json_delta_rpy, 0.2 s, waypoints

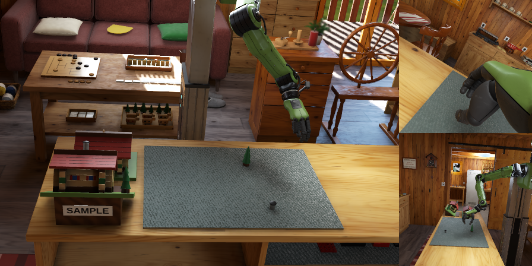R 228 -597 179, 15 -17 -97, 7 -98 18, 32, tips 15 23 124, 24 70 125, 7 70 125, -10 40 66. Base. Camera -349 -2120 1036, 11 87 -49, 99 -9 8

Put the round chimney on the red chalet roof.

{"arm": {"position": {"x": -26.1, "y": -105.7, "z": -19.0}, "rotation": {"roll": 3.5, "pitch": 3.6, "yaw": 14.8}, "thumb": {"thumb_x": 0.1, "thumb_y": -0.2, "thumb_z": 0.0}, "index": {"index_x": 0.0, "index_y": 0.1, "index_z": 0.0}, "middle": {"middle_x": 0.0, "middle_y": 0.1, "middle_z": 0.0}, "ring": {"ring_x": 0.0, "ring_y": 0.0, "ring_z": 0.1}}, "base": {"forward": 0.1, "left": 0.0, "turn_left": 0.0}}
